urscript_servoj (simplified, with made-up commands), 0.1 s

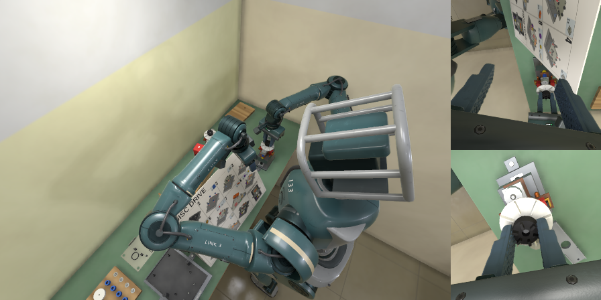R joints 100 59 -95 129 -84 89 163, 346 -208 158, 0 0 -100, 100 -5 0, 27. L joints 114 35 -77 118 -54 87 -16, 298 45 333, -7 -28 -96, 97 -25 0, 72. Torso joints 363. Base. Camera 66 405 958, 40 -44 -80, -75 -66 -1
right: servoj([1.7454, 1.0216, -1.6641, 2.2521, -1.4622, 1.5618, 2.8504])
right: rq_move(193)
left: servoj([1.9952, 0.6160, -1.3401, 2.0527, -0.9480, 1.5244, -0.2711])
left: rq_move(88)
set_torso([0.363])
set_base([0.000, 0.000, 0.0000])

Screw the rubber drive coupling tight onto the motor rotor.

right: servoj([1.7478, 1.0246, -1.6769, 2.2543, -1.4688, 1.5503, 2.9424])
right: rq_move(255)
left: servoj([1.9954, 0.6149, -1.3404, 2.0506, -0.9479, 1.5250, -0.2719])
set_base([0.000, 0.000, 0.0002])
